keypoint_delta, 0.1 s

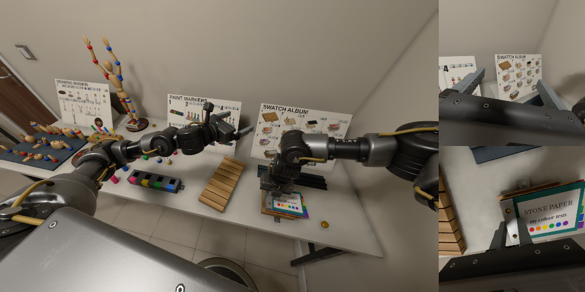R 212 586 280, 0 100 0, 98 0 -22, 23. L 73 330 454, 76 13 64, 64 0 -77, 110. Base. Head 19 46. Camera 1452, 0 72 70, 100 0 0

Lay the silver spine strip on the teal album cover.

R500500500489500503511500498 L489480504502499490509499496 B500500500 E499500
